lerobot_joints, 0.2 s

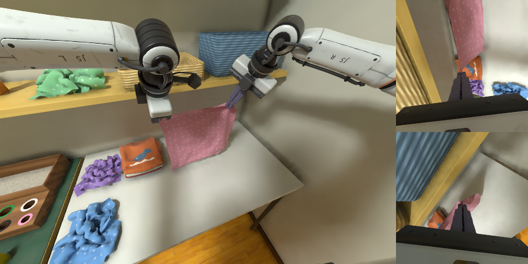R joints 107 52 -89 97 -92 76 96, 585 -238 1127, 47 15 -87, -65 -61 -46, 2. L joints 118 11 -102 91 -95 89 -2, 545 48 1125, 51 20 -84, -84 -12 -53, 2. Torso joints 398. Base. Head -12 40. Camera 153 -18 1377, 75 -16 -64, -21 -98 0
{"right_j1.pos": 106.8, "right_j2.pos": 52.3, "right_j3.pos": -89.3, "right_j4.pos": 97.1, "right_j5.pos": -91.9, "right_j6.pos": 76.3, "right_j7.pos": 96.2, "right_grip.pos": 2, "left_j1.pos": 118.4, "left_j2.pos": 10.9, "left_j3.pos": -102.4, "left_j4.pos": 91.2, "left_j5.pos": -94.8, "left_j6.pos": 88.8, "left_j7.pos": -2.0, "left_grip.pos": 1, "t1.pos": 398.2, "forward.pos": 0.0, "left.pos": 0.0, "turn_left.pos": 0.0, "pan.pos": -11.9, "tilt.pos": 40.1}

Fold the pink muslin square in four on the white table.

{"right_j1.pos": 105.8, "right_j2.pos": 52.6, "right_j3.pos": -89.9, "right_j4.pos": 97.9, "right_j5.pos": -92.3, "right_j6.pos": 76.7, "right_j7.pos": 97.1, "right_grip.pos": 1, "left_j1.pos": 117.1, "left_j2.pos": 10.8, "left_j3.pos": -102.9, "left_j4.pos": 91.8, "left_j5.pos": -94.4, "left_j6.pos": 88.8, "left_j7.pos": -1.1, "left_grip.pos": 3, "t1.pos": 398.2, "forward.pos": 0.1, "left.pos": 0.0, "turn_left.pos": 0.0, "pan.pos": -11.9, "tilt.pos": 40.1}
